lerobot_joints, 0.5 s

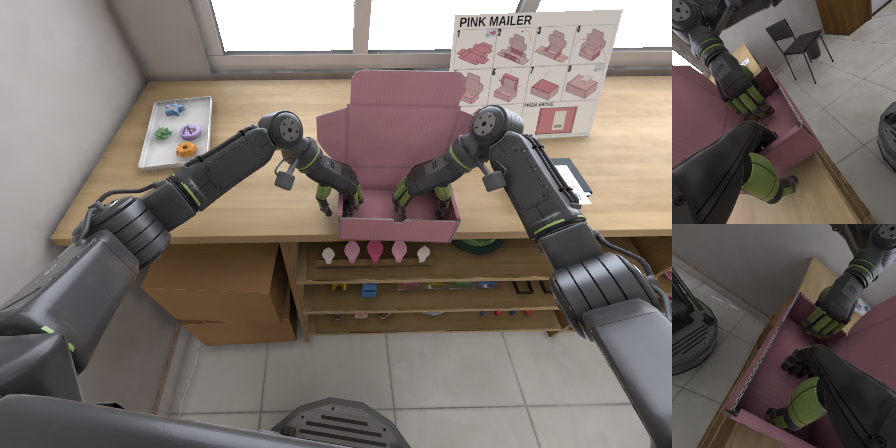R joints 55 15 -38 59 68 -92 -68, 553 -115 834, -2 -13 -99, -7 99 -13, 62, tips 15 12 126, 21 89 125, 4 89 125, -13 91 122, -28 93 108. L joints 57 23 -58 68 87 -70 -53, 537 66 825, -4 -2 -100, -10 99 -2, 22, tips 15 -24 125, 20 -60 123, 4 -61 122, -12 -61 120, -28 -72 109. Torso joints 409. Base. Head 8 53. Camera 98 10 1369, 59 8 -80, 14 -99 0
{"right_j1.pos": 55.0, "right_j2.pos": 15.3, "right_j3.pos": -38.0, "right_j4.pos": 58.9, "right_j5.pos": 68.0, "right_j6.pos": -91.8, "right_j7.pos": -68.1, "right_grip.pos": 64, "right_thumb_x.pos": 15.0, "right_thumb_y.pos": 12.4, "right_thumb_z.pos": 125.6, "right_index_x.pos": 21.0, "right_index_y.pos": 88.8, "right_index_z.pos": 125.4, "right_middle_x.pos": 4.4, "right_middle_y.pos": 89.4, "right_middle_z.pos": 125.1, "right_ring_x.pos": -12.7, "right_ring_y.pos": 90.7, "right_ring_z.pos": 122.0, "right_little_x.pos": -27.8, "right_little_y.pos": 93.1, "right_little_z.pos": 107.6, "left_j1.pos": 57.4, "left_j2.pos": 23.5, "left_j3.pos": -58.5, "left_j4.pos": 67.8, "left_j5.pos": 87.4, "left_j6.pos": -70.5, "left_j7.pos": -52.9, "left_grip.pos": 22, "left_thumb_x.pos": 14.9, "left_thumb_y.pos": -23.9, "left_thumb_z.pos": 124.6, "left_index_x.pos": 20.1, "left_index_y.pos": -60.3, "left_index_z.pos": 123.0, "left_middle_x.pos": 4.0, "left_middle_y.pos": -60.6, "left_middle_z.pos": 121.9, "left_ring_x.pos": -12.2, "left_ring_y.pos": -61.4, "left_ring_z.pos": 119.7, "left_little_x.pos": -27.8, "left_little_y.pos": -72.0, "left_little_z.pos": 109.0, "t1.pos": 408.7, "forward.pos": 0.0, "left.pos": 0.0, "turn_left.pos": 0.0, "pan.pos": 8.1, "tilt.pos": 52.9}

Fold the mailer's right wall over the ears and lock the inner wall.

{"right_j1.pos": 57.1, "right_j2.pos": 15.5, "right_j3.pos": -35.3, "right_j4.pos": 63.0, "right_j5.pos": 70.9, "right_j6.pos": -95.4, "right_j7.pos": -64.7, "right_grip.pos": 34, "right_thumb_x.pos": 15.0, "right_thumb_y.pos": 24.7, "right_thumb_z.pos": 124.7, "right_index_x.pos": 21.0, "right_index_y.pos": 72.1, "right_index_z.pos": 125.4, "right_middle_x.pos": 4.4, "right_middle_y.pos": 72.6, "right_middle_z.pos": 125.2, "right_ring_x.pos": -12.6, "right_ring_y.pos": 73.0, "right_ring_z.pos": 122.0, "right_little_x.pos": -27.9, "right_little_y.pos": 73.9, "right_little_z.pos": 109.6, "left_j1.pos": 57.3, "left_j2.pos": 23.8, "left_j3.pos": -58.5, "left_j4.pos": 68.0, "left_j5.pos": 87.2, "left_j6.pos": -70.5, "left_j7.pos": -52.8, "left_grip.pos": 28, "left_thumb_x.pos": 14.8, "left_thumb_y.pos": -24.0, "left_thumb_z.pos": 124.5, "left_index_x.pos": 20.9, "left_index_y.pos": -66.9, "left_index_z.pos": 125.1, "left_middle_x.pos": 4.0, "left_middle_y.pos": -67.3, "left_middle_z.pos": 125.0, "left_ring_x.pos": -12.2, "left_ring_y.pos": -69.3, "left_ring_z.pos": 121.7, "left_little_x.pos": -27.9, "left_little_y.pos": -72.0, "left_little_z.pos": 109.0, "t1.pos": 408.8, "forward.pos": 0.0, "left.pos": 0.0, "turn_left.pos": 0.0, "pan.pos": 8.2, "tilt.pos": 52.8}
